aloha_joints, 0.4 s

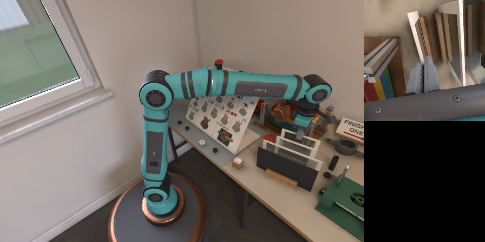R joints 33 9 93 0 78 -140, 634 -371 126, 0 0 -100, -96 -29 0, 3. Base. Camera -32 -697 754, 33 73 -60, 85 -51 -15
[0.575, 0.151, 1.625, 0.002, 1.368, -2.440, 0.03, 0.000, 0.000, 0.000]

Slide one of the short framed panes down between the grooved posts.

[0.573, 0.141, 1.557, -0.003, 1.441, -2.437, 0.03, 0.000, 0.000, 0.000]
